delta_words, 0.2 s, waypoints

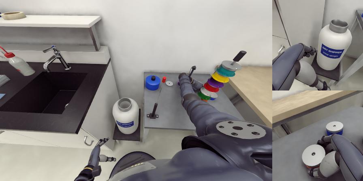R 565 598 588, 55 67 50, 67 0 -74, 61, tips 15 9 124, 24 85 125, 6 85 125, -10 40 64, -21 39 58. L -151 625 90, 55 77 33, 52 0 -85, 96, tips 15 12 123, 21 -106 124, 4 -106 125, -13 -107 122, -28 -104 102. Base. Head -21 49. Camera 1057, 0 75 66, 100 0 0

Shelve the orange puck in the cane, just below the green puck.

R up 3 close 15t501524497i499487499m500488498r500500497l501500498 L right 0 B500500500
